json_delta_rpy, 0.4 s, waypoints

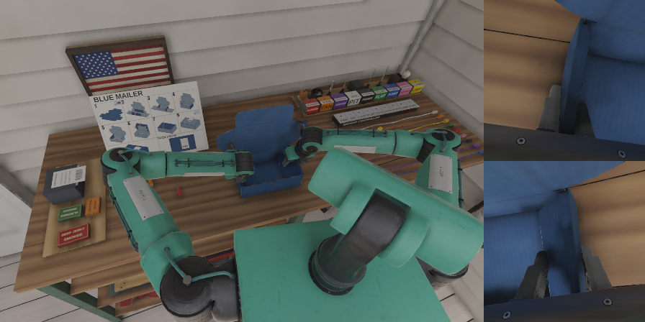R 590 -128 46, 28 16 -95, 16 -98 -12, 39. L 567 104 23, 43 5 -90, 13 -99 1, 10. Base. Camera -65 179 893, 63 -10 -77, -13 -99 2

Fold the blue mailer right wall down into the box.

{"right": {"position": {"x": 7.6, "y": -4.6, "z": -13.4}, "rotation": {"roll": -6.5, "pitch": -11.1, "yaw": -2.5}, "grip": 0.25}, "left": {"position": {"x": 2.7, "y": 1.7, "z": -14.0}, "rotation": {"roll": 0.1, "pitch": -1.8, "yaw": -0.2}, "grip": 0.08}}
